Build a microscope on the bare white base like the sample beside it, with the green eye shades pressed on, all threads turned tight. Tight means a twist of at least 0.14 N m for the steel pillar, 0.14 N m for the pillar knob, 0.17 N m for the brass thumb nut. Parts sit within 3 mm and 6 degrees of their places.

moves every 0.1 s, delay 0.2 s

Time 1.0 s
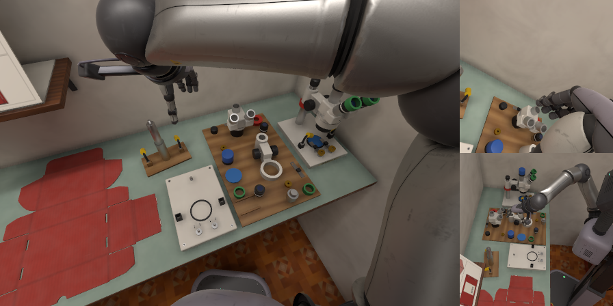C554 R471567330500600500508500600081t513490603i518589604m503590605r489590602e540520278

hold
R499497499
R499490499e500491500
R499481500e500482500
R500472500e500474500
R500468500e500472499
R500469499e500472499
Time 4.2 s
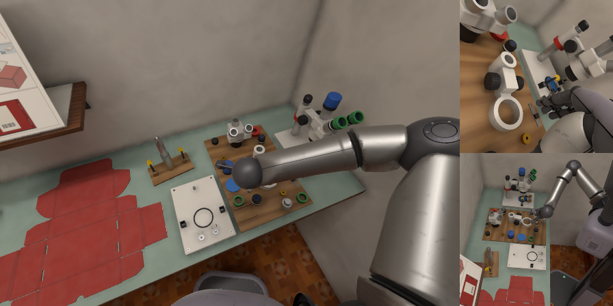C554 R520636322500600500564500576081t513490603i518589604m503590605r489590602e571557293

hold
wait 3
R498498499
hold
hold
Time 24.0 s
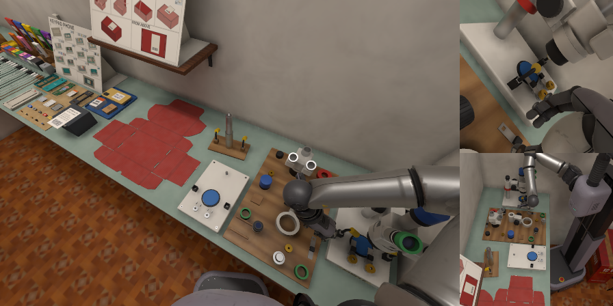C554 R560651285499600500591500459030t513517604i520560606m505560605r492534555e592562275

R499514482t500504500i500497500m500497500r500500499
Rt500500501i500501500m500500501r500500501
R499502497
Rm500501500
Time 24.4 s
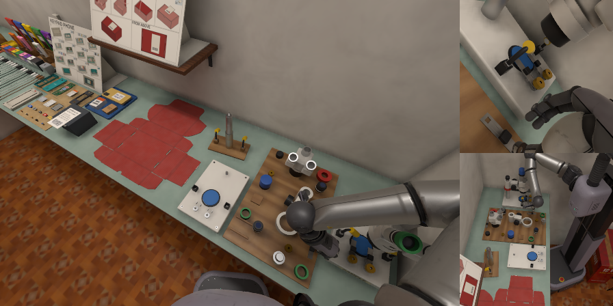C554 R561656278499600500591500459025t513520604i520558605m505558605r492534555e593565275

hold
hold
R500513502e498510504
R502526503
R502531503
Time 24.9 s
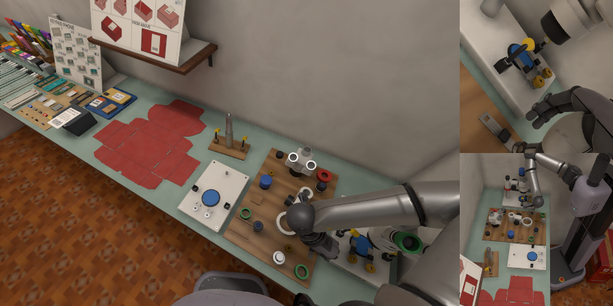C554 R561657278500600500591500459027t513519605i520559605m505559605r492534556e593566275

R501525501
R499515500
hold
hold
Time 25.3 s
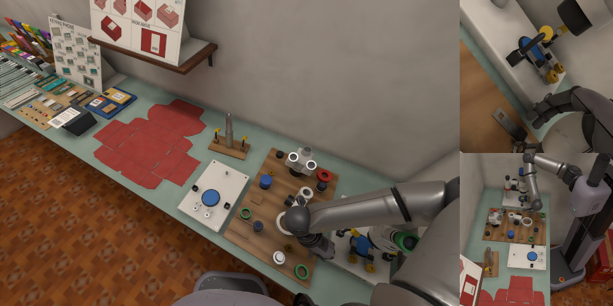C554 R562666278500600499591500459027t513519605i520559605m505559605r492534556e591571278

Rt500506500i500497500m500496500
Rt500506500i500496500m500495500
Rt500506500i500496500m500495500
Rt500507499i500496500m500495500
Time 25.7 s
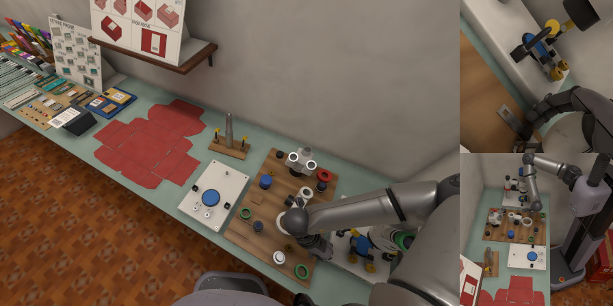C554 R562667278500600500591500459026t513520605i520559605m505558605r492534556e590572279

Rt500506499i500496500m500495500
Rt500506499i500496500m500495500
Rt500503500i500495500m500497500
Rt500499500i500495500m500500499
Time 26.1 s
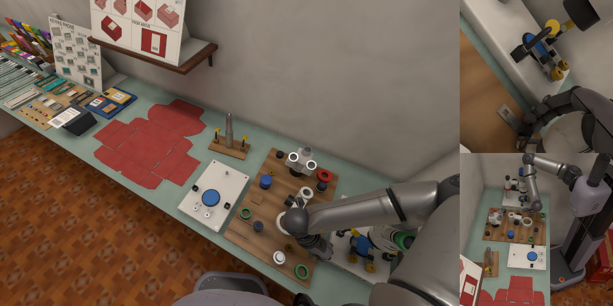C554 R562667278499600500591500459013t513527605i520553605m505551606r492534556e591571279

Rt500502499i500499500m500498499
Rt501508498i499498499m500496498r500500499
Rt501514496i499497498m500494498r500500497
Rt501516495i499494498m500493497
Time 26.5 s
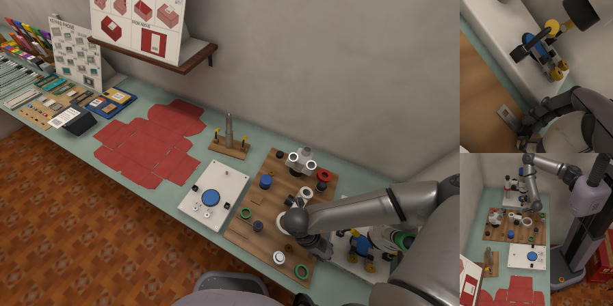C554 R562667278500600500591500459012t513526605i520551606m505551605r492534556e590571279

Ri499494498
Rt501514495m499492497r500500498
Rr500500498
Rr500500498
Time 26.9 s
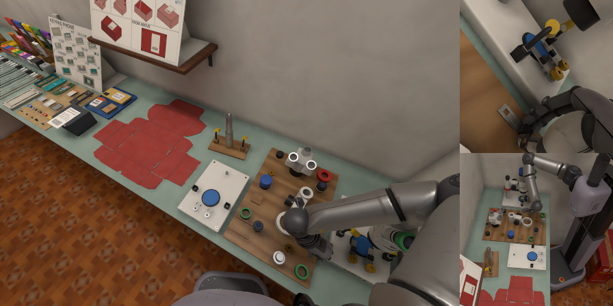C554 R562667278500600500591500459009t513529604i520551605m506550605r492534553e590572279

hold
Rr500500498
hold
R499493500500499499500
R499483500500497499500r500501498
R499473504501492500500
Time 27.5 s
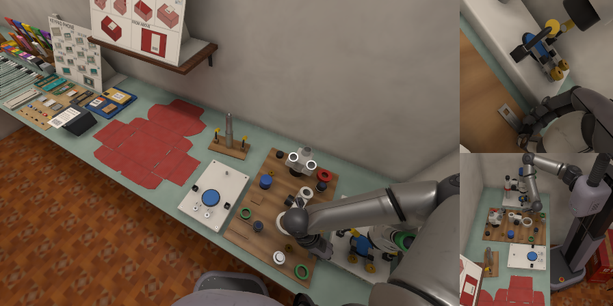C554 R562667278500600500591500459009t513529604i520551605m505550605r492534550e590572279

R499469510501485500500
R499469516500480500500
R498471522500477500500i499493498r500501499
R497474527500477500500
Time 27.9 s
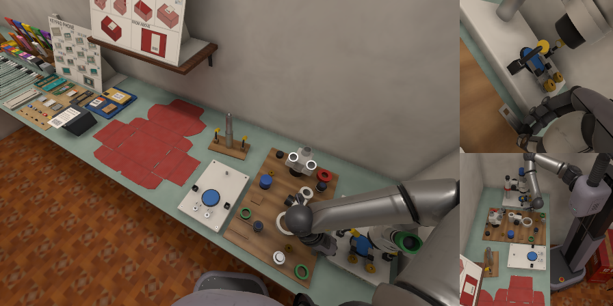C554 R561657281500600500596500472009t513529604i520551605m505550605r492535548e592565276

R496477530500476499500e496482499
R495480532500476499500e496484500
R493482533500476500500e495485500
R492484534500476500500e495486500
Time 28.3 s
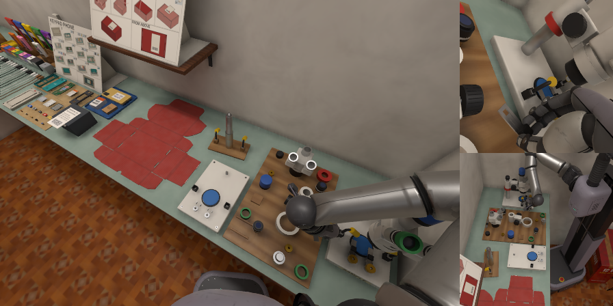C554 R560649291500600500600500500009t513529604i520551605m505550605r492536547e591558275

R491485533500476500500
R490486534500476500500
R489487534500477500500
R487488534501477500500
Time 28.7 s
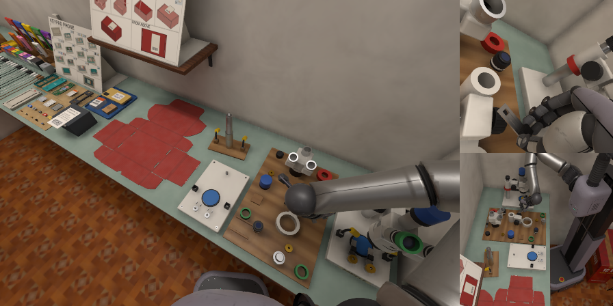C554 R558644302500600499596500528009t513529604i520551605m505550605r492536547e589553275

R485488533501476500500
R484489532501476500500
R482489531500476500500t500513496
R480491530500477500500
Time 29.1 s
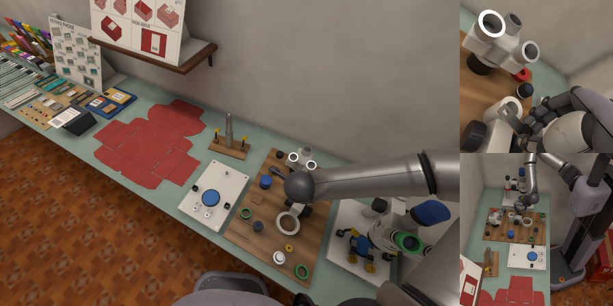C554 R553640314500600500584500554009t513529604i520551605m505550605r492536547e586549277

R477491529500476500500
R475492528501476500500
R472492526501476500500
R470494522500476500500e490498509
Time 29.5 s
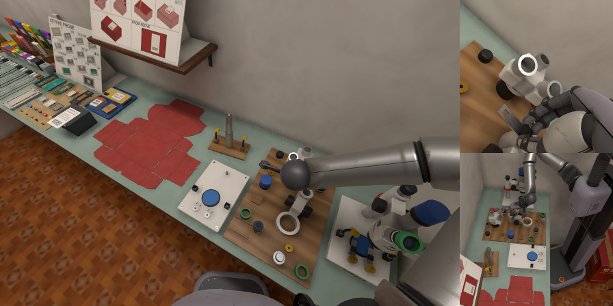C554 R546637324500600500566500575009t512528605i520550605m505550605r492536547e583546279

R468495519500477500500
R466496515500477500500
R464497512500476500500
R462498507500476500500
